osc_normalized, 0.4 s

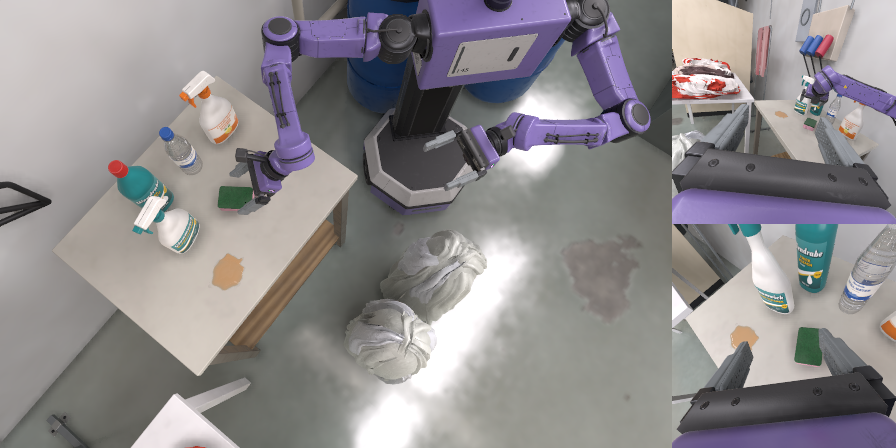R 405 -683 172, 13 -73 -67, -99 -13 -5, 93. L 443 -213 280, 27 -96 0, -96 -27 0, 94. Camera 795 -492 1223, -25 3 -97, 13 99 0

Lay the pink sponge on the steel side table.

[-0.141, -0.040, -0.353, 0.104, 0.051, -0.347, -0.98, 0.000, 0.000, 0.000, 0.000, 0.000, 0.000, -1.00]
